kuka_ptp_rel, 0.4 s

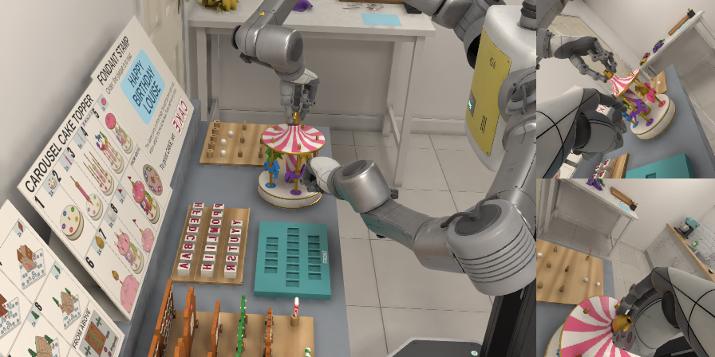R joints 110 31 -108 84 -60 102 2, 525 -69 1109, 1 -1 -100, -49 -87 1, 20, tips 16 32 134, 26 67 136, 7 69 135, -11 47 60. L joints 48 77 -83 134 -3 -11 58, 479 119 1010, 29 -34 -89, -28 86 -42, 0, tips 27 -85 102, 31 -119 131, 5 -44 70, -10 -41 63. Torso joints 787. Base. Camera 559 1314 1768, 1 -86 -51, -100 -3 3

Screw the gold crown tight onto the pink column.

R: PTP_REL {A1 -4.28, A2 5.89, A3 -1.98, A4 -3.29, A5 19.84, A6 -8.86, A7 33.62}
R: GRIP(4.5)
R: SET_thumb({thumb_x -1.0, thumb_y -0.8, thumb_z 0.1})
L: PTP_REL {A1 -0.22, A2 0.16, A3 0.19, A4 0.02, A5 -0.08, A6 0.18, A7 0.01}
